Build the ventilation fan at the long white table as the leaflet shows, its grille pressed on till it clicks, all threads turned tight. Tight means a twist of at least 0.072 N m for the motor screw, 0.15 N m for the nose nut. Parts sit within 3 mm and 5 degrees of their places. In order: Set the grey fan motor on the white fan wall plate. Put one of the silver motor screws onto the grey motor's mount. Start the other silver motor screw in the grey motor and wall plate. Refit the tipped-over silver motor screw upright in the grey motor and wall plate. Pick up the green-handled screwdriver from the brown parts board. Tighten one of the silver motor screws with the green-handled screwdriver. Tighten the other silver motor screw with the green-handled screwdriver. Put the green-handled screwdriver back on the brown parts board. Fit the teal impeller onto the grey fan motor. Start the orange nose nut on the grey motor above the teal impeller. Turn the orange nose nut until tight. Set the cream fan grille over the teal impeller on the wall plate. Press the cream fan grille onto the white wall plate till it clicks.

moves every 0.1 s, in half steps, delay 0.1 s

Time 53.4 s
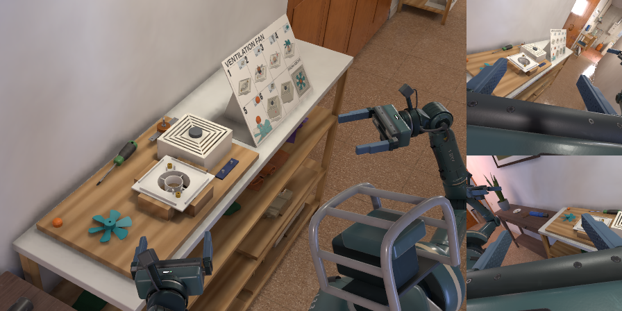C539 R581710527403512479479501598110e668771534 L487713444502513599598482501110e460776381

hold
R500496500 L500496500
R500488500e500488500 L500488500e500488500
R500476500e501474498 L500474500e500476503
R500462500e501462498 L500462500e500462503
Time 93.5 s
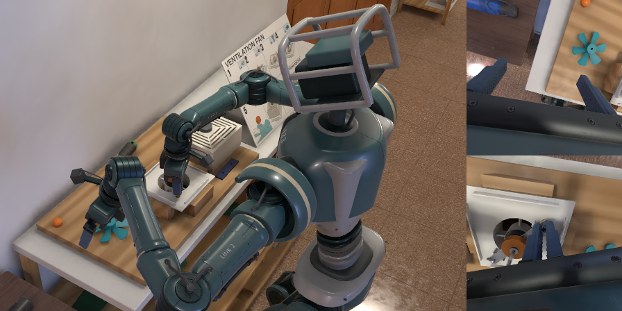C539 R480784551500600501473501404008e531733606 L440755487467593516542500591110e492721413

R501504497500616500500
R500504496498618501500e500516496
R498504497498616501500
R498504497500616500500
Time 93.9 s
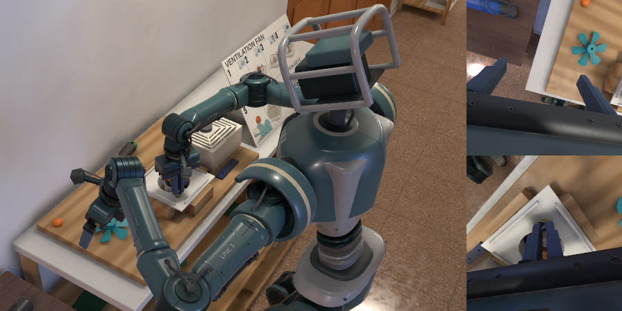C539 R480784551500600501411501455008e531735606 L440755487467593516542500591110e492721413

R499504498501616502500e501520495
R499504498501616502500
R498502497499616503500
R498502497499616503500
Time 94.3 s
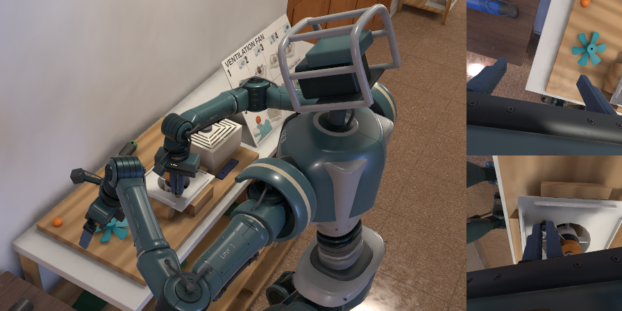C539 R480784551501600500406501535008e531738605 L440755487467593516542500591110e493721413

R498502497501616502500
R499502498500616500500e502508499
R499502498498616501500e503500505
R499502498499618503500
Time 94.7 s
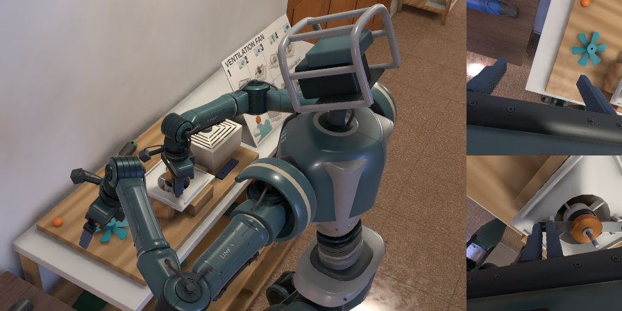C539 R480784551501600500463500593008e531740605 L440755487467593516542500591110e493721413

R499502498501616502500
R497502499501616502500
R497502499501616502500e499492503
R499502498501616502500
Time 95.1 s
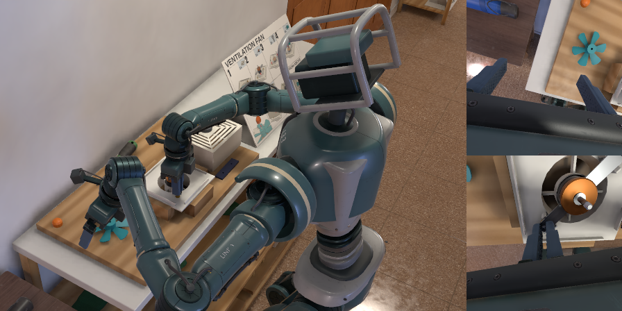C539 R480784551500600499544501590008e532742605 L440755487467593516542500591110e493721413

R499502498500614500500
R499502498500616500500
R500502500501616502500e499494503
R500502500501614502500
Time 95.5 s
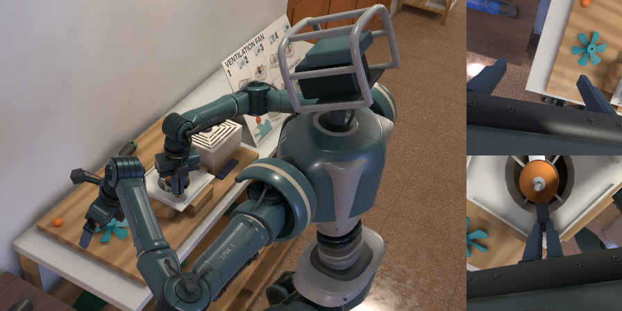C539 R480784551500600500596500527008e532742605 L440755487467593516541500591110e493721413

R500502500501608502500
R500502500500570500500
R500502500500528500500
hold
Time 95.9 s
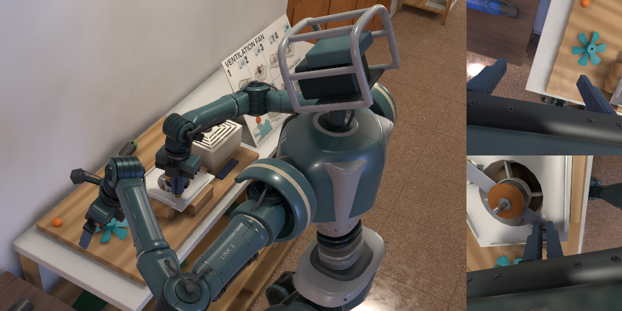C539 R480784551499600500591501459008e532742605 L440755487467593516541500591110e492721413

hold
R500502500500498500510
hold
hold
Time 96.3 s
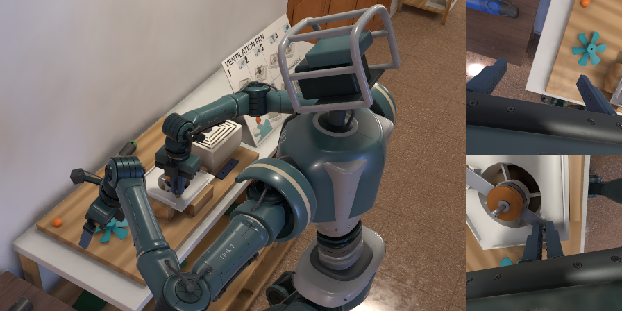C539 R480784551499600500590501456012e532742605 L440755487467593516542500591110e492721413

hold
hold
hold
R498490501 L508496525502498499500
R500478504 L518492554502492496500
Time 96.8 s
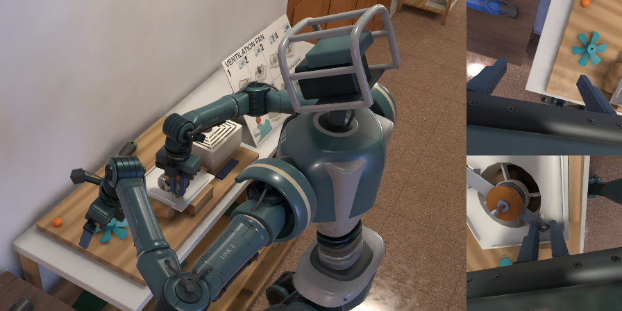C539 R480784551499600500590501457018e532742605 L440755487467593516541499591110e492721413

R511468519498494501500 L527498579502482492500
R526464540499486503500 L534506594505470488460
R539462563504468507500e537470571 L539512602507462484460
R548462579505448509500e551454588 L539516607508456482460
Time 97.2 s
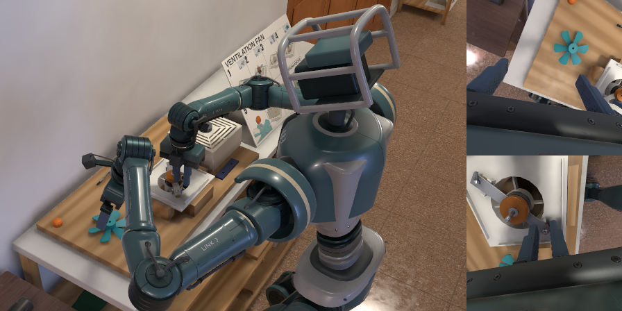C539 R484777557498600500593502463018e533740609 L446755504470594514526494596102e479723423

R552464585506436510500 L538518605507454480460
R555468586509432511500 L538518605505452481460
R554470584510430510500 L539520602504452484460
R552470585512430509500 L539520602504452484460e460508614
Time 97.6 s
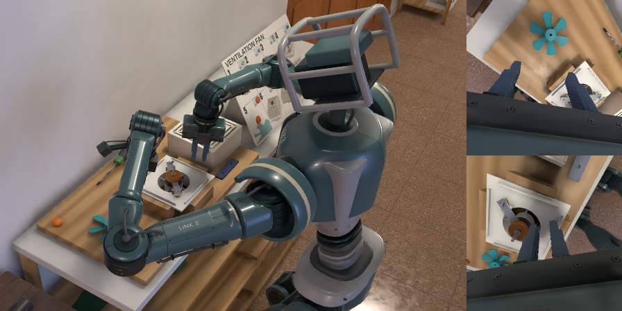C539 R495770574488599503599512509018e546732628 L454759526479597509492489599066e463726446

R552470585515430510500 L537522603504452484460e470504612
R554470584517432509500 L537522603502452483463e480504613
R555470586518432508500 L539522602500452484500e489492613
R555472586518432508500 L539524602501450486500e498490608
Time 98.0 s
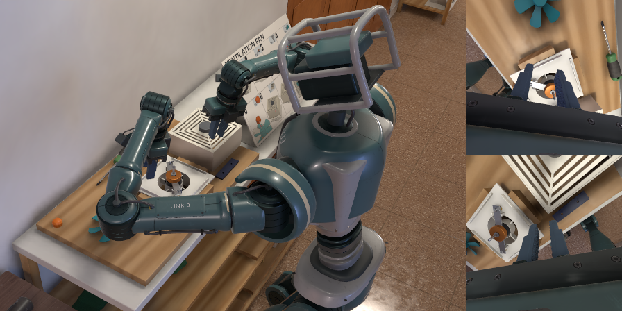C539 R507762595477597506577515562018e571728644 L463764551489599504453491588025e456726476

R555474586521432509500 L539526602499450487500
R553474587523432508500 L537528603499452487500
R552474585522440506500 L535530600498458489500
R550476578519452505500 L533530592498466492500
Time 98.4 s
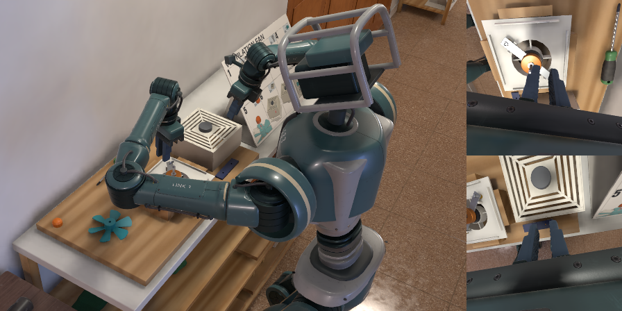C539 R517758611469595508545507589018e589726649 L470769570497600501428497570015e457727493

R542480564513468502500 L527530574499478494500
R529488546507484500500 L519526552501490497500
R514494524 L505518525
hold
